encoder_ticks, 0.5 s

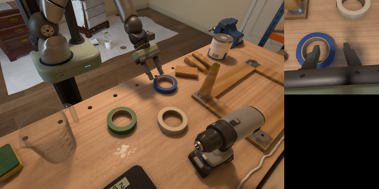R joints 91 -37 127 125 -133 4 1, 484 299 80, 71 4 -70, 6 -100 0, 50. Torso joints 534. Camera 884 -93 519, -55 44 -71, 60 80 3
3082,1626,3496,3472,532,2099,2054,50,534

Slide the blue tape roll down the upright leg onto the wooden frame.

3096,1612,3527,3472,542,2119,2064,50,534
